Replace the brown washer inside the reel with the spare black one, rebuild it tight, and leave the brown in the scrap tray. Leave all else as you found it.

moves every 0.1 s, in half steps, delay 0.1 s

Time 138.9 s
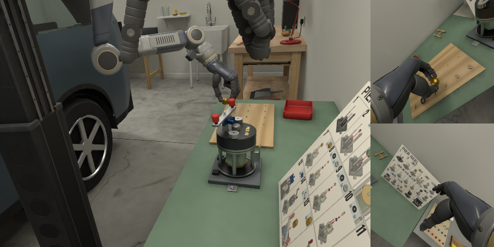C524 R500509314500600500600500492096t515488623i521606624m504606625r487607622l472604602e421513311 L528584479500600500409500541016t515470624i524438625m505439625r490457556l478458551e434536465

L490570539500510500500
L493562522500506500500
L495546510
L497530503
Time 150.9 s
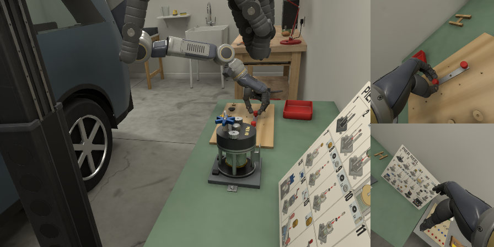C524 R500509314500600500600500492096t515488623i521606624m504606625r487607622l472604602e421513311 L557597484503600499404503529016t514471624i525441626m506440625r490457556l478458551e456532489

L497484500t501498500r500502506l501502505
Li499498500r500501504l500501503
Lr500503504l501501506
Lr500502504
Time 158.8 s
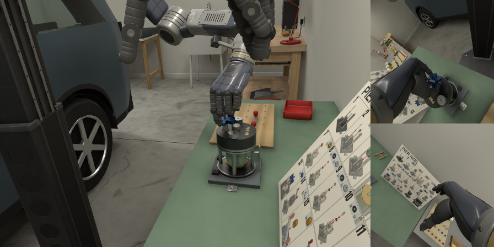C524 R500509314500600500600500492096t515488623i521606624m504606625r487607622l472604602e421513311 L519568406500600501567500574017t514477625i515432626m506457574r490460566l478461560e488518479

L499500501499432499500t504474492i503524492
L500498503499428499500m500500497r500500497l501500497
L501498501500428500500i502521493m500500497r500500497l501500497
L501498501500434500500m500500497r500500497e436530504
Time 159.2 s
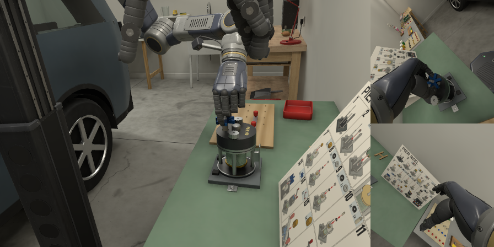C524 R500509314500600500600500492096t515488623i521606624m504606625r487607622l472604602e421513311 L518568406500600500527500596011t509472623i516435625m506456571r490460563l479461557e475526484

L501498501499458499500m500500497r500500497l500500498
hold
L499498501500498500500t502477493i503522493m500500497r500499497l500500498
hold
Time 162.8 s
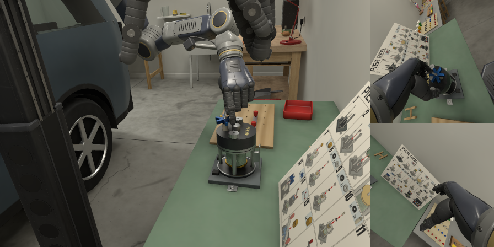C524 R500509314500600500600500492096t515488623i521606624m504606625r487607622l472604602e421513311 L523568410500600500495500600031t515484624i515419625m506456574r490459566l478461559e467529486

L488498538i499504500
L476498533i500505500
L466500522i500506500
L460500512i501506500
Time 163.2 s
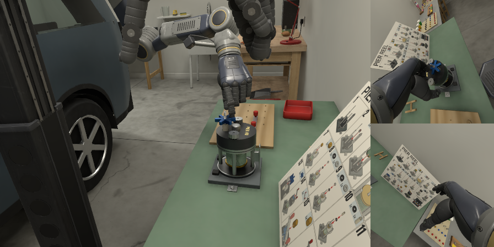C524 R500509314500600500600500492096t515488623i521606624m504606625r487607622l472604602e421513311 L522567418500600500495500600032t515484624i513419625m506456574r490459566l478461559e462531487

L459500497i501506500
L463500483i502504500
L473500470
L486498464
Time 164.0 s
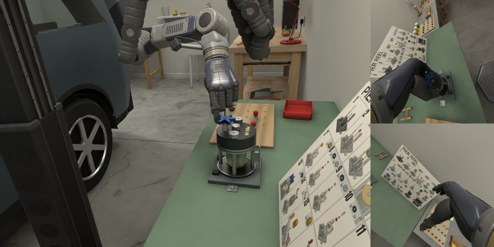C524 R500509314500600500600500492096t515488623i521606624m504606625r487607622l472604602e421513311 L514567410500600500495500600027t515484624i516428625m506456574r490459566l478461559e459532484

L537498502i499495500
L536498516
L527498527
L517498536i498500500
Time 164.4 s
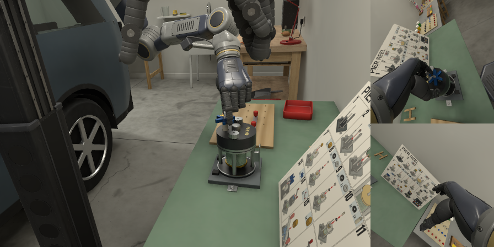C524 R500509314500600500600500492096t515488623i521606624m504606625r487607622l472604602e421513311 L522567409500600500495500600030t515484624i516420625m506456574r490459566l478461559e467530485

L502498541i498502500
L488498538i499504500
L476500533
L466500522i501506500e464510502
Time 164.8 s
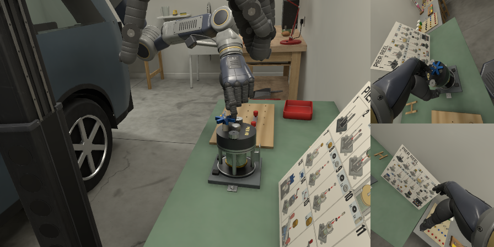C524 R500509314500600500600500492096t515488623i521606624m504606625r487607622l472604602e421513311 L523567417500600500495500600032t515484624i514418625m506456574r490459566l478461559e464530487

L460498509i501506500
L459498497i502506500
L463500483
L472500472
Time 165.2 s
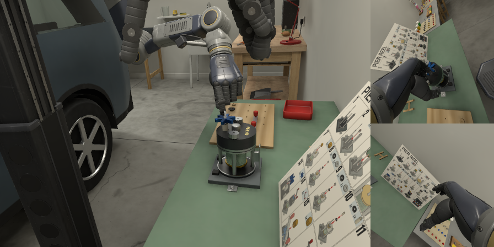C524 R500509314500600500600500492096t515488623i521606624m504606625r487607622l472604602e421513311 L516567419500600500494500600029t515484624i514424625m506456574r490459566l478461559e455533486

L486500464i501499501
L502500463i500497501
L516500470i500496501
L525498477i499495500
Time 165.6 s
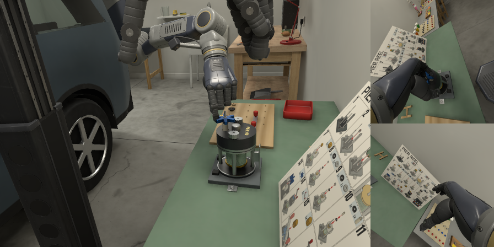C524 R500509314500600500600500492096t515488623i521606624m504606625r487607622l472604602e421513311 L513567412500600500495500600027t515484624i516428626m506456574r490459566l478461559e457533485

L535498488i499495500
L538498500i499496500
L535498514i498496500
L527498527
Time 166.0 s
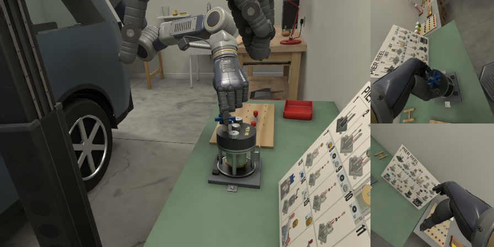C524 R500509314500600500600500492096t515488623i521606624m504606625r487607622l472604602e421513311 L520567408500600500495500600030t515484624i516422626m506456574r490459566l478461559e466530485

L515498538i499500499
L502498541i499503499
L488498538i500504499
L476500533i500505500
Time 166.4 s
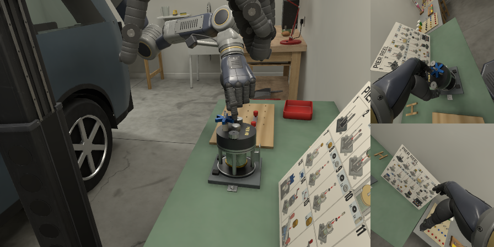C524 R500509314500600500600500492096t515488623i521606624m504606625r487607622l472604602e421513311 L524567415500600500495500600032t515484624i514418625m506456574r490459566l478461559e466530487

L466500522i501506500
L461500511
L461498495i501504500
L465498483i500501500
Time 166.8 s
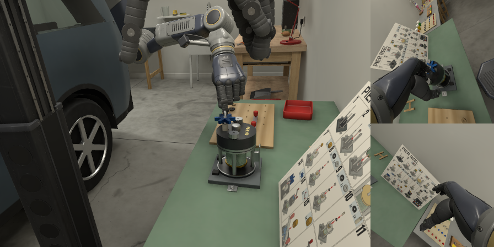C524 R500509314500600500600500492096t515488623i521606624m504606625r487607622l472604602e421513311 L518567419500600500495500600029t515484624i515423625m506456574r490459566l478461559e457533486

L477500472i500499500e501500499
L488500465
L503500468
L513500469
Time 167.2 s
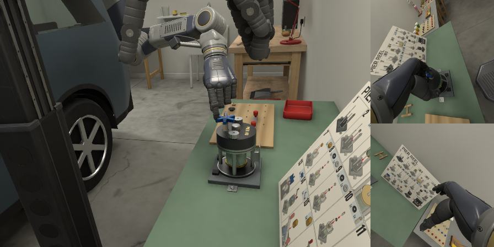C524 R500509314500600500600500492096t515488623i521606624m504606625r487607622l472604602e421513311 L513567414500600500495500600029t515484624i515424625m506456574r490459566l478461559e456533485

L524498479
L530498486
L520498490
L505498487
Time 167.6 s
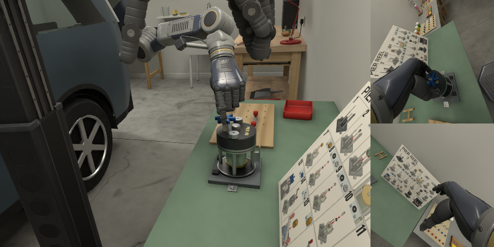C524 R500509314500600500600500492096t515488623i521606624m504606625r487607622l472604602e421513311 L518567408500600500495500600029t515484624i515423625m506456574r490459566l478461559e465530486

hold
hold
hold
L499500501
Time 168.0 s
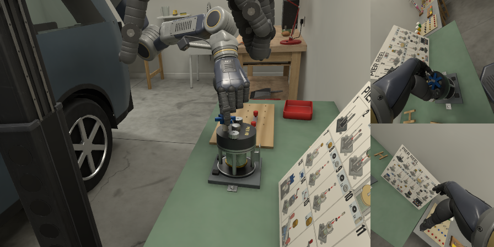C524 R500509314500600500600500492096t515488623i521606624m504606625r487607622l472604602e421513311 L519567406500600500495500600029t515484624i515423625m506456574r490459566l478461559e467530485

L499500501500502500500t500496500i500504500
L500502503497508500500t500495500
L500506503493510498500t500495500i500504500
L498504504494508500500t500496500i500504500
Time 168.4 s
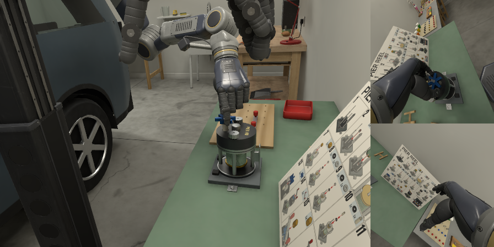C524 R500509314500600500600500492096t515488623i521606624m504606625r487607622l472604602e421513311 L519567406500600499498501600025t515481624i515425625m506456574r490459566l478461559e467530485

Lt500496500i500504500
Lt500496500i500504500
L499498501t500496500i499504500
Lt500496500i499504500
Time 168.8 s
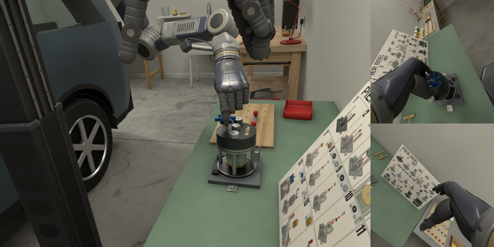C524 R500509314500600500600500492096t515488623i521606624m504606625r487607622l472604602e421513311 L519568406500600497501503600019t515476624i515429625m506456574r490459566l478461559e467530485

Lt500499500i500504500
Lt500498500i500502500
Lt500494499i501505499m500500498r500500499l501499499
Lt501493498i501506498m501500497r500500497l501499497
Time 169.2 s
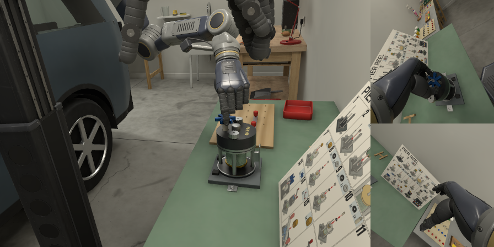C524 R500509314500600500600500492096t515488623i521606624m504606625r487607622l472604602e421513311 L519568406500600497501503600016t515475625i515432626m506456574r490459566l478461559e467530485

Lt501492498i501507498
Lm500500497r500500497
Lt500493499i500506499m500500497r500500497l500500498
Lm500500497l500500498
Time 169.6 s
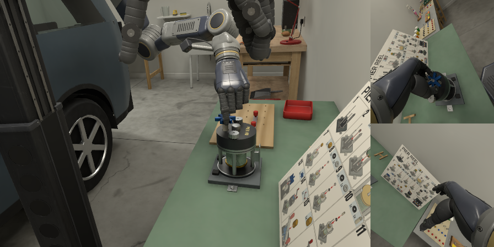C524 R500509314500600500600500492096t515488623i521606624m504606625r487607622l472604602e421513311 L519568406500600497501503600014t515473624i516433625m506456570r490459562l479460556e467530485

Lm500500497r500500497l500500498
hold
Lm500500497r500499498l500499498
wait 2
Lt500496499i500503499m500500501
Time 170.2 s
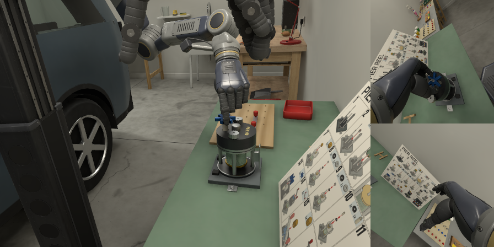C524 R500509314500600500600500492096t515488623i521606624m504606625r487607622l472604602e421513311 L519568406500600497501503600014t515473625i515433625m507456565r490459559l478459553e467530485

Lt500499500i501500500r500501501l500501501
Lt500502500i500498500
Lt500503500i500497500
L497500503
L497502503
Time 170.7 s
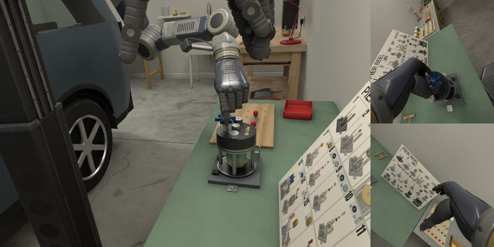C524 R500509314500600500600500492096t515488623i521606624m504606625r487607622l472604602e421513311 L519568406500600497501503600017t515475625i515431625m507456566r490460559l478460554e467530485

Lt500501500i500501500
Li500501500m500500504r500500502l501500502
Li500500501m500500506r500500504l501500504
Li500499500m500500502r500500504
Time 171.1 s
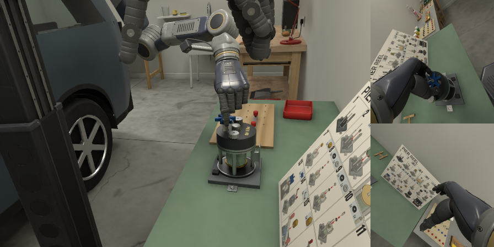C524 R500509314500600500600500492096t515488623i521606624m504606625r487607622l472604602e421513311 L519568406500600497501503600019t515477625i515430625m507456567r490460560l478461554e467530485

Lt500495500i500504500m500500504r500500505l500500504
Lt500494500i500506500
hold
Lt500497499i500503499
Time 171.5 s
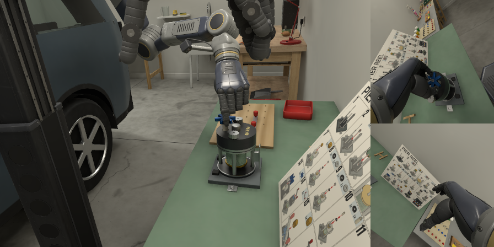C524 R500509314500600500600500492096t515488623i521606624m504606625r487607622l472604602e421513311 L519568406500600497501503600016t515475625i515431626m507457573r490460566l479461559e467530485

Lt500491498i501508498m500500499r500500498l501500498
Lt501486496i502513496m500500497r500500497
Lt501485496i502514496l501500497
Lt501485496i502515496m500500497r500500497
Li502514496m500500497r500500497l500500498
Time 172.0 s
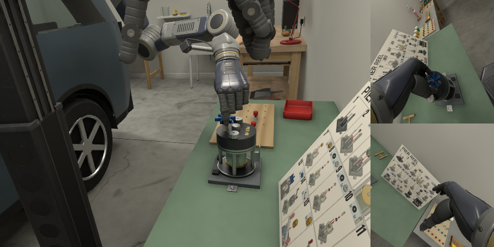C524 R500509314500600500600500492096t515488623i521606624m504606625r487607622l472604602e421513311 L519568406500600497501503600012t515472624i515434625m507456571r490460564l479461557e467530485

Lm500500497r500500497l500500498
Lm500500497r500500497l500500498
L499498501500498500500
L500498503500486500500m500500497r500499497l500499498
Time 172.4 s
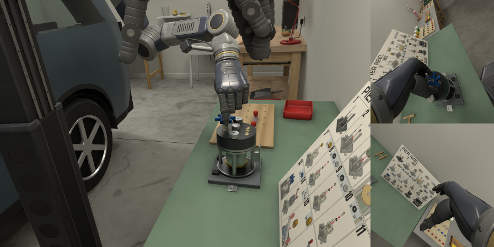C524 R500509314500600500600500492096t515488623i521606624m504606625r487607622l472604602e421513311 L519568406500600497501503600012t515472624i515434625m507456567r490460560l479460554e467530485

L499496501500474500500
L497492503499472499500m500500497l500499498
L497490503499474499500m500499498r499499498l500499498
L499488501500484500500
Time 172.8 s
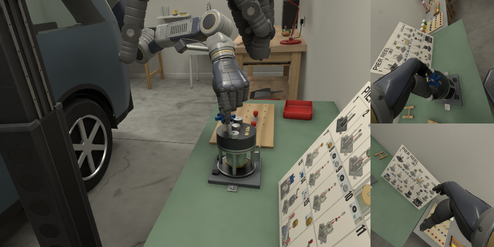C524 R500509314500600500600500492096t515488623i521606624m504606625r487607622l472604602e421513311 L519567406501600497484504599012t515472624i515434625m507456564r490459558l479459552e462532484

L499484501
L499484501m500499499r500498499
L497486503
L497492503
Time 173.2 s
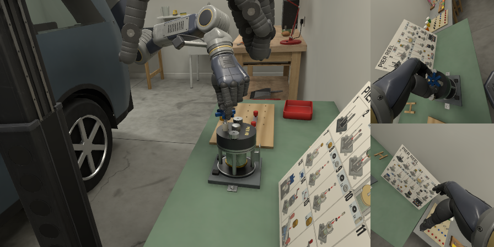C524 R500509314500600500600500492096t515488623i521606624m504606625r487607622l472604602e421513311 L519564406501600497479503598013t515472624i515434625m507455563r490458556l478459551e461532484

L497494503
hold
hold
L499488501
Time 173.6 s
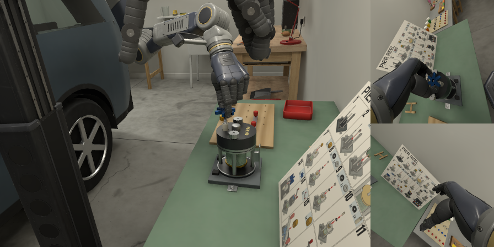C524 R500509314500600500600500492096t515488623i521606624m504606625r487607622l472604602e421513311 L519563406501600497479503598013t515472624i515434625m507454562r490457556l478459551e461532484

L499476501
L497462503
L498456507
L500468530500506500500
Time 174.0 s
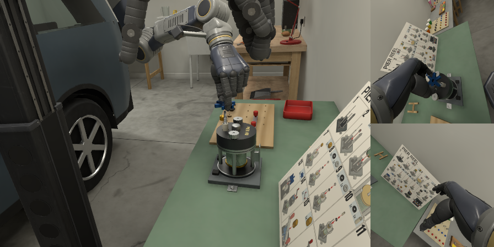C524 R500509314500600500600500492096t515488623i521606624m504606625r487607622l472604602e421513311 L519557406501600497479503598013t515472624i515434625m507454562r490457556l478459551e463531484

L500488554500514500500e495496521
L501516572500518500500e479502522
L502540582500522500500
L500556584500524500500
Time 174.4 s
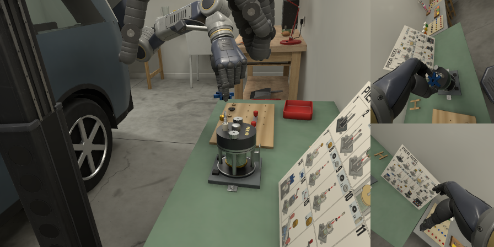C524 R500509314500600500600500492096t515488623i521606624m504606625r487607622l472604602e421513311 L519557418501600497489503599013t515472624i515434625m507454562r490457556l478459551e461531488

L502562579500524500500
L501566575501524501500
L502572571501526501500
L502576565501526499500
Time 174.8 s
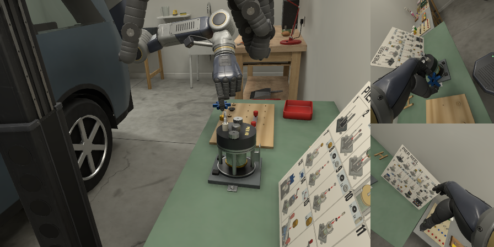C524 R500509314500600500600500492096t515488623i521606624m504606625r487607622l472604602e421513311 L520571435499600497508503600013t515472624i515434625m507454562r490457556l478459551e456532490

L500576559501524499500t502485496
L499574550500522500500
L500572538500518500500
L500562524501514499500e522490510
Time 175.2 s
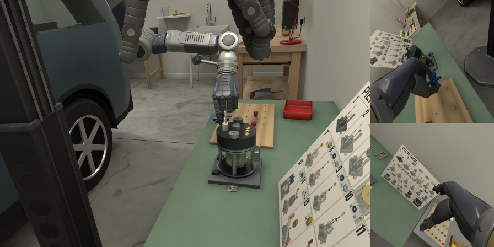C524 R500509314500600500600500492096t515488623i521606624m504606625r487607622l472604602e421513311 L520588447499600497525504597013t515472624i515434625m507454562r490457556l478459551e458531492

L499548511501510499500e521490508
L498530504
L499516501499502499500
L499506501
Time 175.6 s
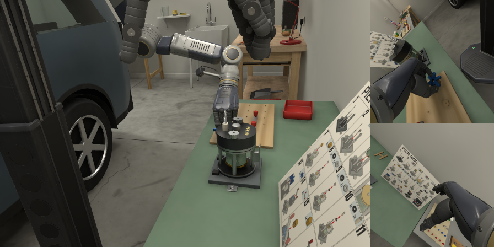C524 R500509314500600500600500492096t515488623i521606624m504606625r487607622l472604602e421513311 L521598449499600497531503595013t515472624i515434625m507454562r490457556l478459551e462529494

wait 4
L497500500
hold
hold
hold
L499502501
